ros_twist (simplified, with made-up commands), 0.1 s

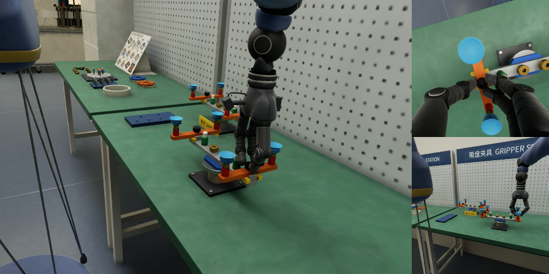R 571 -545 132, 0 -1 -100, 27 96 -1, 14, tips 0 -19 176, 15 19 178, -15 15 177. Base. Camera 152 -1046 446, 46 80 -38, 88 -48 6

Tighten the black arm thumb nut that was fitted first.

twist: {linear: {x: -0.002, y: 0.005, z: 0.145}, angular: {x: 0.02, y: -0.04, z: -0.02}}
gripper: {position: 0.020}
thumb: {thumb_x: 0.000, thumb_y: -0.017, thumb_z: 0.000}
index: {index_x: 0.000, index_y: 0.017, index_z: 0.001}
middle: {middle_x: 0.000, middle_y: 0.025, middle_z: 0.001}
cmd_vel: {linear: {x: 0.000, y: 0.000}, angular: {z: 0.00}}
